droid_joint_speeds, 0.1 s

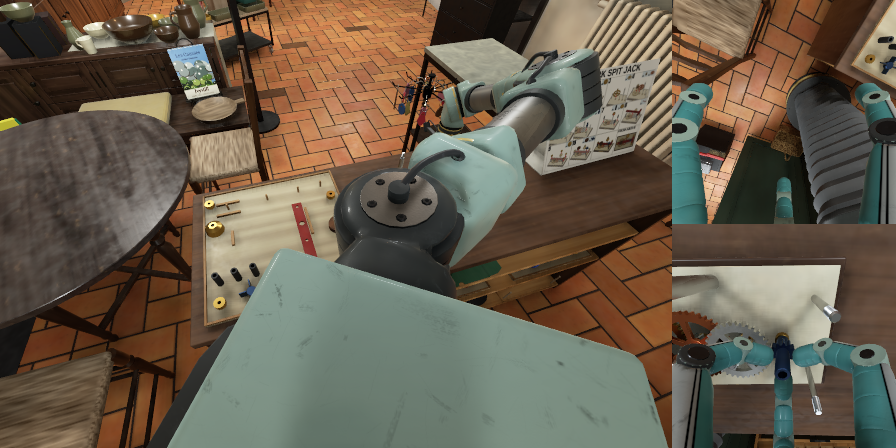R joints 84 121 -123 69 -90 66 -85, -30 -762 68, 0 0 -100, -99 -15 0, 21, tips 0 -20 132, 16 9 132, -16 8 132. L joints 112 20 -93 91 -107 115 -57, 488 56 375, 0 0 -100, 0 -100 0, 142, tips 0 82 147, 71 -41 147, -71 -41 147. Torso joints 386. Base. Head -71 53. Camera 47 -73 652, 19 -57 -80, -95 -33 0

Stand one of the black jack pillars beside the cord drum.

[0.00, 0.00, 0.00, 0.00, 0.00, 0.00, 0.00, 0.81, 0.000, 0.000, 0.000, 0.000, 0.000, 0.000, 0.000, 0.000, 0.000, 0.00, 0.00, 0.00, 0.00, 0.00, 0.00, 0.00, 0.00, 0.000, 0.000, 0.000, 0.000, 0.000, 0.000, 0.000, 0.000, 0.000, 0.000, 0.000, 0.000, 0.00, 0.00, 0.00]
